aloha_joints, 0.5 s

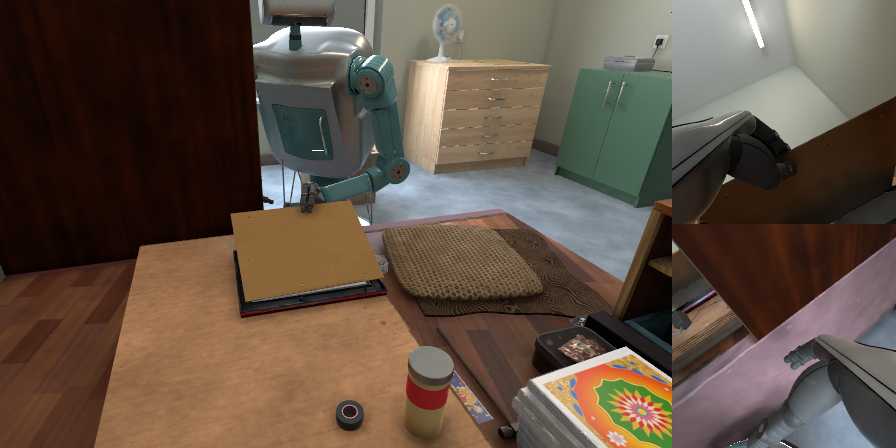R joints -14 36 -20 123 44 -31 44, 308 -102 30, -20 81 -54, 91 -4 -40, 96, tips 15 -12 123, 21 106 124, 4 106 125. L joints 7 13 -40 103 60 77 -65, 492 190 172, 89 39 -25, -18 -21 -96, 0, tips 15 -43 122, 21 -54 124, 4 -55 124. Torso joints 16. Camera 1338 709 616, -80 -41 -44, -46 89 2
[0.116, 0.221, -0.702, 1.791, 1.041, 1.341, -1.128, 0.00, 0.015, -0.043, 0.122, 0.021, -0.054, 0.124, 0.004, -0.055, 0.124, -0.249, 0.629, -0.353, 2.149, 0.776, -0.534, 0.775, 1.00, 0.015, -0.012, 0.123, 0.021, 0.106, 0.124, 0.004, 0.106, 0.125, 0.016]

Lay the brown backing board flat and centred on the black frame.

[0.070, 0.218, -0.720, 1.785, 1.179, 1.261, -1.213, 0.00, 0.018, -0.064, 0.112, 0.020, -0.036, 0.116, 0.004, -0.047, 0.120, -0.249, 0.629, -0.354, 2.149, 0.776, -0.534, 0.775, 1.00, 0.015, -0.012, 0.123, 0.021, 0.106, 0.124, 0.004, 0.106, 0.125, 0.016]
